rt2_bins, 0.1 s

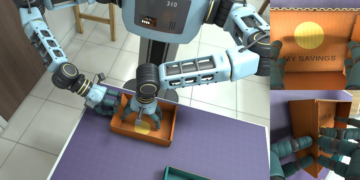R 440 -56 45, -1 82 -58, -1 58 82, 6, tips 19 -11 110, 19 11 110, -19 11 110, -19 -11 109. L 437 30 34, -1 0 -100, 1 -100 0, 112, tips 19 66 131, 19 -65 131, -19 -65 131, -19 66 131. Base. Camera 787 74 677, -58 -13 -81, -28 96 5

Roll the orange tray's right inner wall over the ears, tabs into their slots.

0 128 128 128 128 128 128 255 128 128 128 128 128 127 128 128 127 128 128 128 128 125 128 128 128 128 0 128 128 128 128 128 128 128 128 128 128 128 128 128 128 128
